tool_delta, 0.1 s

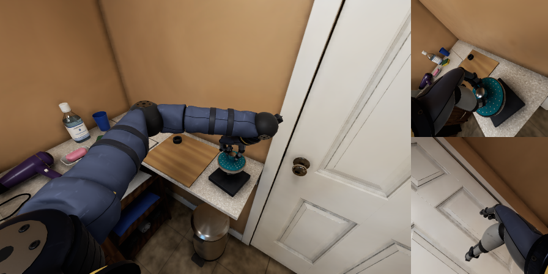R 588 125 89, 35 -2 94, 92 -18 -35, 96, tips 15 -12 123, 21 106 124, 4 106 125, -13 107 122, -28 104 102. L 103 449 471, 0 100 0, 61 0 -79, 23, tips 15 -28 125, 24 -66 126, 6 -67 126, -10 -40 66, -21 -39 60. Base. Head 33 38. Camera 597, 0 61 79, 100 0 0

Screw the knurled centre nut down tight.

R501500500500500500500 L499500499500499499484t501489497i499504498m500505497r500500497l500500498 B500500500
